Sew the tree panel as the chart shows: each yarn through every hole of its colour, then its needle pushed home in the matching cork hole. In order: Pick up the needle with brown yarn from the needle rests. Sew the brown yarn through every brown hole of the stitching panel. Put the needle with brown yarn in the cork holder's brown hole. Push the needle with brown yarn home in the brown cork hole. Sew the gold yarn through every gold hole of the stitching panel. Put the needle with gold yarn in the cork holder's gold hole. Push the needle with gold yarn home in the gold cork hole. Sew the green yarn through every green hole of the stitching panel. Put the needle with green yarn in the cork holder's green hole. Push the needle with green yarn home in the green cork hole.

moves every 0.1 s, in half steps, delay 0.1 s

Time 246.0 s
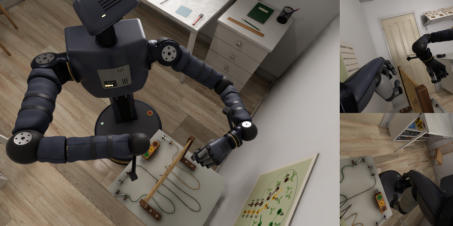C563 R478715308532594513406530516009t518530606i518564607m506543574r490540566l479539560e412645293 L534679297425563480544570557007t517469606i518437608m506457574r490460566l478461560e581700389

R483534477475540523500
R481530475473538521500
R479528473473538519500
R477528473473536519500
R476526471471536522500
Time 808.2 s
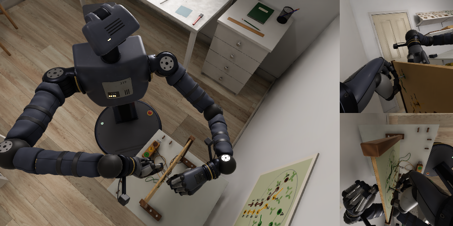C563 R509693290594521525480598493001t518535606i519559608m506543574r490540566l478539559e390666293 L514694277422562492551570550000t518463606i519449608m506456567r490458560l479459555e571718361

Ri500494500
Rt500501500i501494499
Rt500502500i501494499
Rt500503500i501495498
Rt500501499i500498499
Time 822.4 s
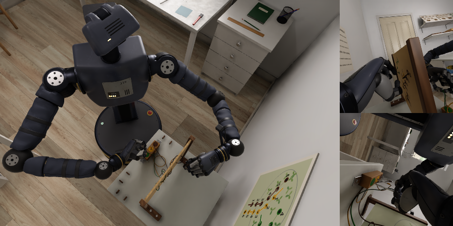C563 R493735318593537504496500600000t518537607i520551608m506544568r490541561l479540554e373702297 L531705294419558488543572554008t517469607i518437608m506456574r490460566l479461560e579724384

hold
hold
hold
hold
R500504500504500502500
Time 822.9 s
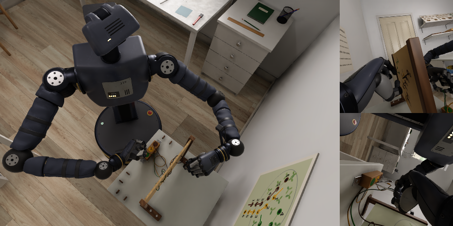C563 R493735318593537504496500600000t518537607i520551608m506544568r490541561l479540554e373702297 L531705294419558488543572554008t517469607i518437608m506456574r490460566l479461560e579724384

R500508500506500504500
R500512500
R500512500502500502500
R498510502
R498510502
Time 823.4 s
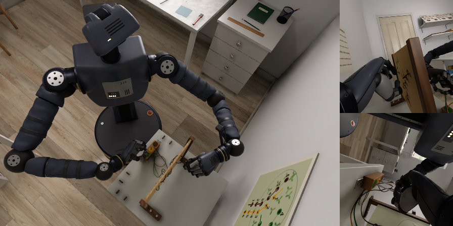C563 R493737318592538505496497600000t518537607i520551608m506544568r490541561l479540554e374703297 L531705294419558488543572554008t517469607i518437608m506456574r490460566l479461560e579724384

R500514500
R500516500
R500518500
R500518500
hold
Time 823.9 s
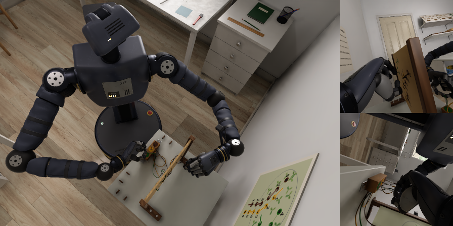C563 R493741318592538505496497600000t518537607i520551608m506544568r490541561l479540554e374705297 L531705294419558488543572554008t517469607i518437608m506456574r490460566l479461560e579724384

hold
R500500500
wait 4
Rt500502499i500498498m500500501l500500501
Rt500499500i500504499m500500503r500500502l500500502
Rt500496500i499510500m500500502r500499505
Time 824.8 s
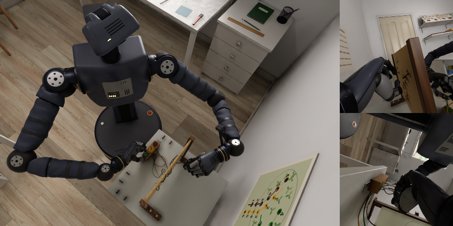C563 R493742318592538505496497600000t518537607i519551608m506544568r490541561l479540555e374706297 L531705294419558488543572554008t517469607i518437608m506456574r490460566l479461560e579724384

Rt500494501i499511500m500500502l500500502
Rt500495500m500500504r500499503l500500502
Ri499504500
Rr500500501
Rl500499501
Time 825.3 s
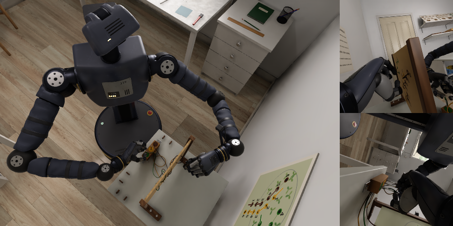C563 R493742318592538505496497600007t518531606i518562608m506543573r490540566l478540558e374706297 L531705294419558488543572554008t517469607i518437608m506456574r490460566l479461560e579724384

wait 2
R496498500l501500501
R492498500
R490492501l501500501
R490482501
R496476496
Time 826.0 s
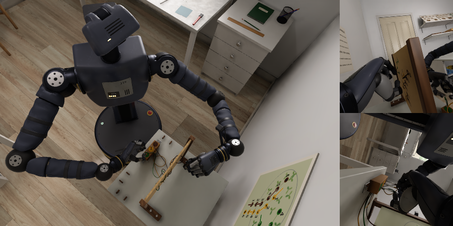C563 R491742318592538505496497600007t518531606i518563608m507544574r490540566l479539559e373706298 L531705294419558488543572554008t517469607i518437608m506456574r490460566l479461560e579724384

R503478490
R513484481
R521494475
R519498479
R509500489
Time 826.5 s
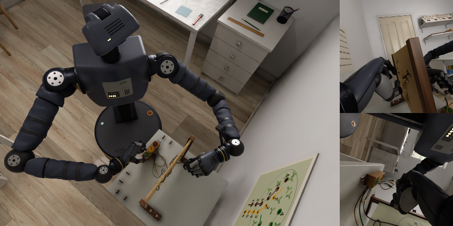C563 R493737314592539505496497600007t518531606i518563608m507544574r490540566l479539560e375703297 L531705294419558488543572554008t517469607i518437608m506456574r490460566l479461560e579724384

hold
hold
hold
hold
R498504502
R494508502
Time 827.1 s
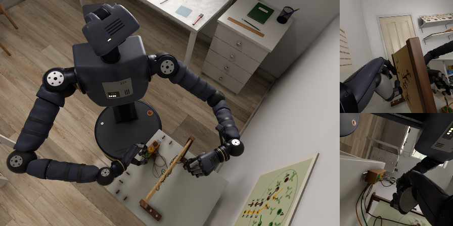C563 R494737313592538505496497600007t518531606i518563608m507544574r490540566l479539560e376704296 L531705294419558488543572554008t517469607i518437608m506456574r490460566l479461560e579724384

R496510500
R498510500
R500512500
R500514500
R500514500
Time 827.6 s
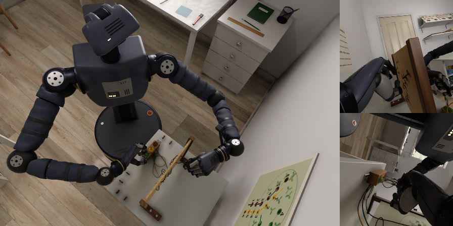C563 R494739313592538505496497600008t518531606i518563608m507544574r490540566l479539560e376705297 L531705294419558488543572554008t517469607i518437608m506456574r490460566l479461560e579724384

R500514500
R500514500500500500500
R500510500
R500496500i500499501
R500484500
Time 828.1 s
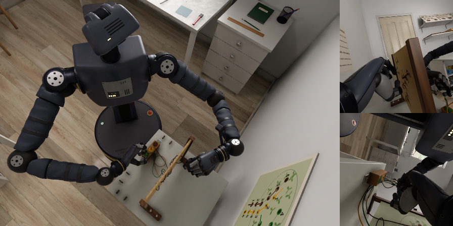C563 R494739313592538505496496600008t518531606i518563607m507544574r490540566l479539560e376705297 L531705295419558488543572554008t517469607i518437608m506456574r490460566l479461560e579724384

R500482500
R500490500
hold
hold
R488476499t499496500i499504499 Lt500504500i500496500
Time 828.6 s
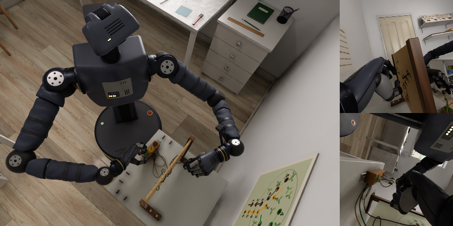C563 R494736313592538505496497600007t518531606i518563608m507544574r490540566l479539560e375704296 L531705294419558488543572554008t517469607i518437608m506456574r490460566l479461560e579724384

R472452499t499491500i499509499 L502498502t499509500i499491499
R450440499 L512486507
R434440497e439458519 L529472513
R424440496 L547454520
R424440498 L561440525500500502500
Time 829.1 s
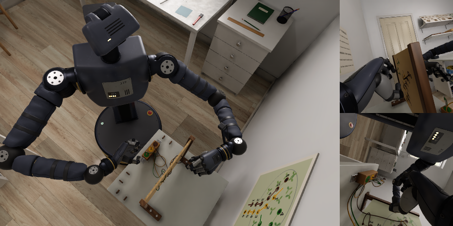C563 R484725313592538505496497600020t517522606i517571607m507544574r490540566l479539560e365696299 L534702296419558488543572554021t517478607i517428607m506456574r490460566l479461560e580723385

R430444498 L570434528
R442454497 L565440527e518460507
R466474498 L541462516
L514486505
hold
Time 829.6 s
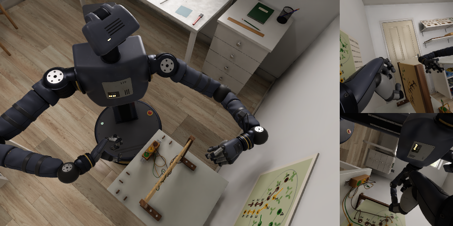C563 R467712312592538505496497600021t517522606i517572607m507544574r490540566l479539560e351690307 L549687302419557487542572554021t516478607i517428607m506456574r490460566l479461560e584714387

hold
hold
hold
hold
hold
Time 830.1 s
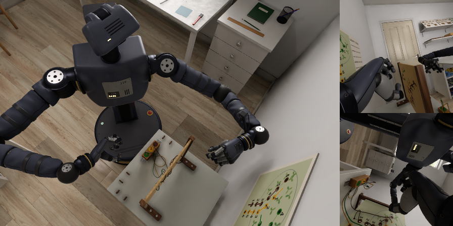C563 R467712312592538505496497600021t517522606i517572607m507544574r490540566l479539560e351690307 L550687302419557488542572554021t516478607i517428607m506456574r490460566l479461560e584714387

hold
hold
hold
hold
hold
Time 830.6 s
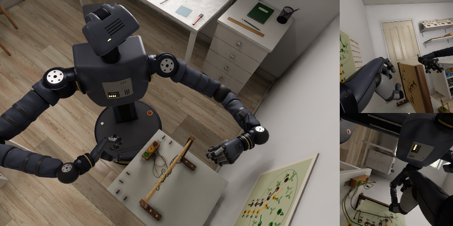C563 R467712312592538505496497600021t517522606i517572607m507544574r490540566l479539560e351690307 L550687302419557488542572554021t516478607i517428607m506456574r490460566l479461560e584714387

hold
hold
hold
hold
hold
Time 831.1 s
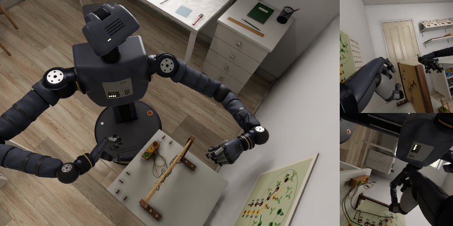C563 R467712312592538505496497600021t517522606i517572607m507544574r490540566l479539560e351690307 L550687302419557488542572554021t516478607i517428607m506456574r490460566l479461560e584714387

done
